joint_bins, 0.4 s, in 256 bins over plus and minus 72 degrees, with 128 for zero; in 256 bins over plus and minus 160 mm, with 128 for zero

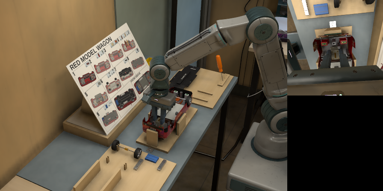R joints -31 14 -4 109 1 57 -63, 456 208 96, 1 0 -100, 100 0 1, 21. Torso joints 369. Camera -48 1219 983, 40 -72 -57, -88 -48 -2

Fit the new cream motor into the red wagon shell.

128 127 128 127 128 130 128 0 128
